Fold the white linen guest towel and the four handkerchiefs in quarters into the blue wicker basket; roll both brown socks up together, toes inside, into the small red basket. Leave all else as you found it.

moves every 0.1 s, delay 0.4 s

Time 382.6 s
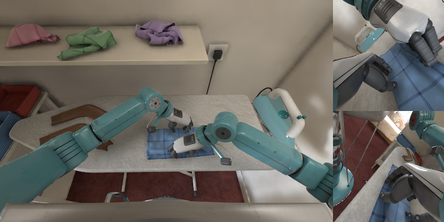C555 R519639297500600500400500500031t515523624i521570625m504570625e603593261 L518639324500600500400501494031t515477625i521431625m504430626e438592281 E500554

Rt500501500i500494500m500495500 L500503500i500506500m500506500
Ri500494500m500495500 Li500506500m500506500
Ri500494500m500495500 Lt500499499i500507499m500506499
R501502500i500494500m500495500 Li500507499m500506499
Ri500493500m500495500 Li500507500m500505500
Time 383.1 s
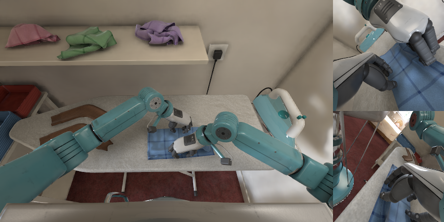C555 R519639297500600501400500500025t515525625i521565626m504565625e603593261 L518639324500600500400500494025t515475625i521435626m504435626e438592281 E500554

R501503500i500493500m500495500 Li500506500m500504500
Ri500492499m500495500 Li500507499m500504500
Ri500491498m500494500 L498504500i500508499m500505500
Rm500494500 Li500507499m500505500
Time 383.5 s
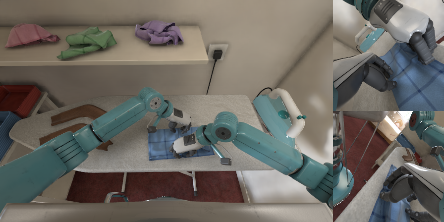C555 R519639297499600500400499500020t515524625i521558626m504560625e603593261 L518639324501600500400501494018t515475624i521440626m504443625e438592281 E500554

Rt500505499i500498499m500499499 Li500507498m500505500
Rt501516496i499493497m500496497 Lt501493499i499506498m500502499
Rt502527492i498487494m500493496 Lt502481495i498512495m500505497
R501503500t503532488i497482491m501490496 L499504500t503471490i498516492m500507495
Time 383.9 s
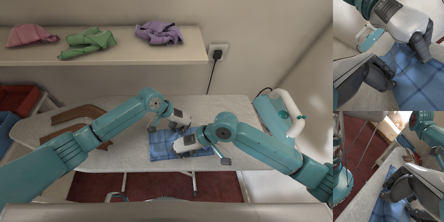C555 R519639297499600501400499500014t515524625i521550626m504556626e603593261 L518639324501600500400501494012t515474624i521446626m505448625e438592281 E500554

R500502500m501493497 Lt503471489i498517491m500509495
R500502500t504524490i497483491m501494498
Rt505524490i497484491m500494498 Lt503471489i498518491m502507497
R500503500 Lt503470488i498519490m502508497
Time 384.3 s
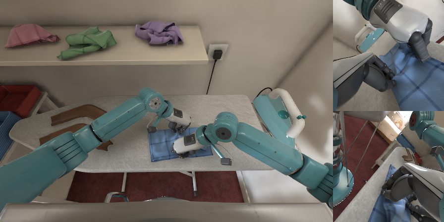C555 R519639297499600500400499500000t515535623i521544623m504551623e603593261 L518639324500600500400500494001t515469623i521454624m504452624e437592281 E500554

Rt505525489m500493497
Rt505526489
Lt503469487
R501502500 L499503500
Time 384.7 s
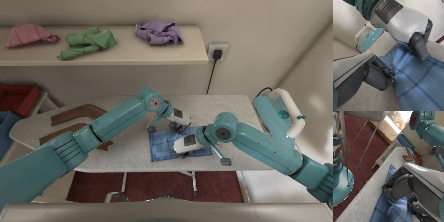C555 R519639297499600500400499500000t513538622i521543623m505547623e603593261 L518639324500600500400500494000t516467623i521454624m504455623e438592281 E500554

Lm500508495
R500503500
hold
hold
hold
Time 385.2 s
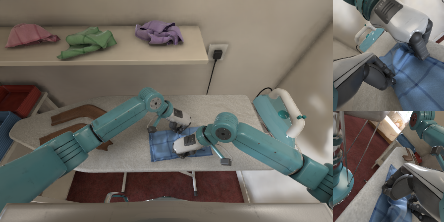C555 R519639297499600500400499500000t514538623i521544623m505547623e603593261 L518639324500600500400500494000t516467624i521454624m505456624e438592281 E500554

hold
L499504500
hold
R500502500
L499503500
R500503500
hold
hold
L499504500
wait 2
R500500500 L499501500
R500497500 L499498500
R500493501m500493496 L500494500
R500489501t505526488 L500489500
R501486501 L500486500
R501484501m498494497 L500484500
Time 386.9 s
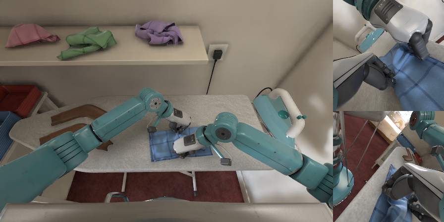C555 R519639297500600500400500500000t514538623i521544623m505547623e603593261 L518639323500600500400500494000t516467624i521454624m505456624e437592281 E500554

R500484501 L500484500
R499485501 L500485499
R500491500 L500491500
R500497500i498486492m500496498 L500497500
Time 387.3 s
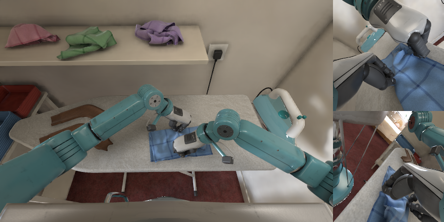C555 R519636297500600500400500500000t513540622i521544624m507545622e604592262 L518636323500600500400500494000t516467624i521454624m505456624e437591282 E500554

Rm500496497
R500500500t505523489i498486492 L500500500
Rt504517492i499489494m500498498
R501500500500503500500t503510495i501497497m500503500
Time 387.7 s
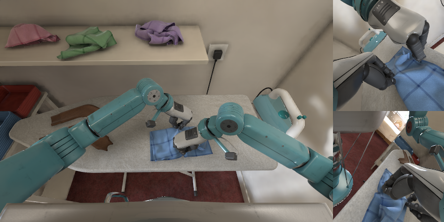C555 R519629297499600500400499500000t514540622i521545624m505545623e604590264 L518629323500600500400500494000t516467624i521454624m505456624e436589283 E500554

R502499500500506500500t501494500i502511502m499513503 L500501500
R502498500500509500500t500482502i502522502m499519504 L500502500499500500500
R503498500500513500500t500480503i501519502m499517503
R504498501500516500500t500485502i500515500m501514501 L500502501499500500500
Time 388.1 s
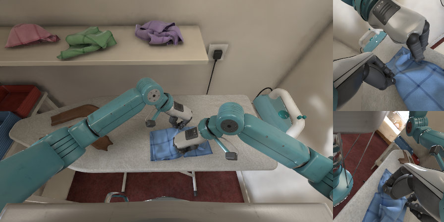C555 R519629297499600500400499500000t513541622i520547624m503545622e604590264 L518629323500600500400500494000t516467624i521453624m505456624e436589283 E500554

R504498501500518500500t500494501i499506500 L500502501
R504498501500519500500 L500502501499500500500
R503498501500520500500t501500500i499500500 L500503500
R503499501500520500500t501501500 L500503500499500500500
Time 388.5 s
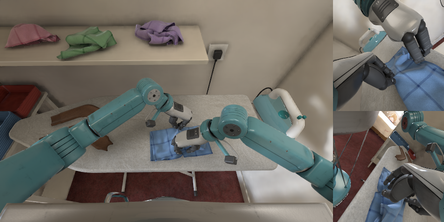C555 R520628297500600500401500511013t514532623i522561626m502560626e606591261 L518629323500600499400500494000t516467624i521453624m505456624e436589283 E500554

R502499501500519500500 L500503500498500500500
R502499501500519499500 L500502501
R502500502500519499500t500501500i500499499 L500502501499500500500
R500500502501519500500 L500503500499500500500
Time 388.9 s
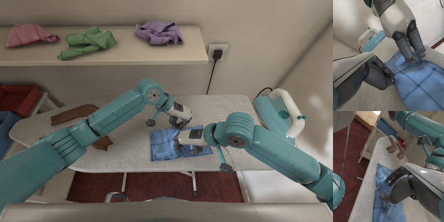C555 R522627298499600500409500541033t514522624i521571626m504570626e606593255 L518630323500600498400500494000t516467624i521453624m505456624e437589283 E500554

R500500501501519500500 L500503500499500500500
R499501501501520500500 L500503500499500500500
R499502502501520500500 L500503500498500500500
R499502502501519500500 L500503500
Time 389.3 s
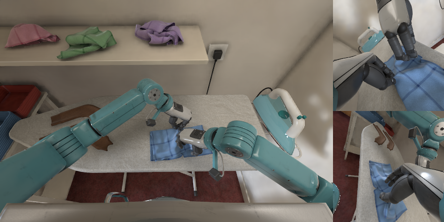C555 R523627298500600500425500566032t515523624i521570626m504570626e603597250 L518631323500600496400500494000t516467624i521453624m505456624e437589283 E500554

R499502502501519500500 L500502500499500500500
R498502502501519500500 L500503500499500500500
R498503502501519500500 L500503500499500500500
R498504503501519500500 L500503500499500500500
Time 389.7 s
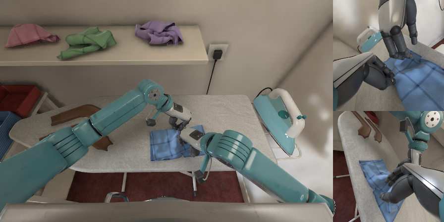C555 R523627299500600501448499585031t515524624i521569625m504570626e596602244 L517633323500600494400500494000t516467624i521453624m505456624e438589283 E500554

R498504503501519500500 L500503499498500500500
R498504502501519500500 L500503499
R498505502501519500500 L500503500499500500500
R498507502501514500500 L500503499499500500500
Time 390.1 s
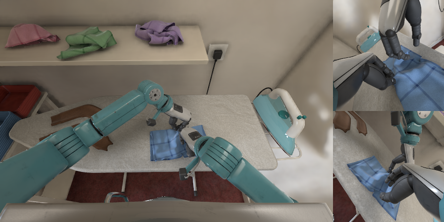C555 R522628300499600502474498597031t515524624i521569625m504570626e587607239 L518634323500600492400500494000t516467624i521453624m505456624e439589283 E500554

R498510503500509499500 L500503499499500500500
R499513503 L500503499499500500500
R499515502500501500500 L500502499
R500513501 L500501498
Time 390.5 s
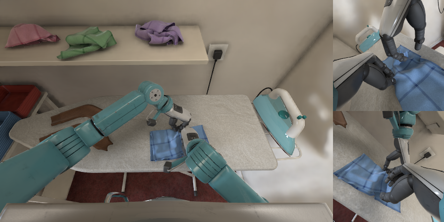C555 R522630301500600504503496600031t515524624i521569625m504570626e576610235 L518635323500599490400500494000t516467624i521453624m505456624e439590283 E500554

R500509501
R500505501 L500501499
hold
hold
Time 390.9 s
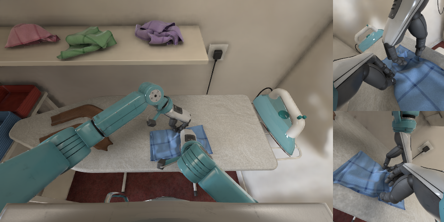C555 R521635302501600504511496599031t515524624i521569625m504570626e574610234 L518636323500599489400500494000t516467624i521453624m505456624e440590283 E500554

hold
hold
R500502500
R500503500
